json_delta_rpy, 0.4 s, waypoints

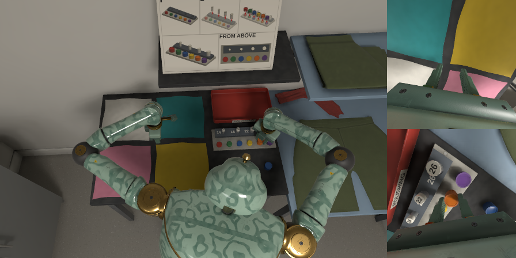R 574 -117 50, 1 0 -100, -45 -89 0, 31. L 439 356 97, 0 0 -100, -95 -31 0, 43. Base. Camera -35 61 1197, 45 12 -89, 26 -96 0

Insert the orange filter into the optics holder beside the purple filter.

{"right": {"position": {"x": -0.6, "y": 1.9, "z": -3.4}, "grip": 0.27}, "left": {"position": {"x": -0.1, "y": -0.1, "z": 0.1}}}
